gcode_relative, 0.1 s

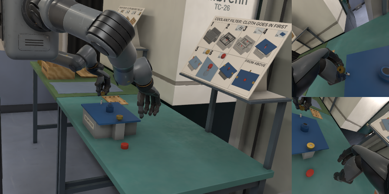R 458 -182 967, 0 -1 -100, 82 58 0, 36, tips 17 21 124, 26 72 124, 6 73 125, -15 73 121. L 411 191 944, 0 0 -100, -87 -50 0, 21, tips 16 -28 123, 25 -65 124, 6 -65 125, -14 -60 121. Base. Camera -104 -1200 1366, 46 84 -28, 89 -45 10

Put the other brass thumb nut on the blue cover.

T1 G91 G1 X0.0 Y0.0 Z0.0 A0.0 B0.0 C0.0 S35.9
T2 G91 G1 X-0.7 Y0.5 Z-3.1 A0.0 B0.0 C0.0 S6.6
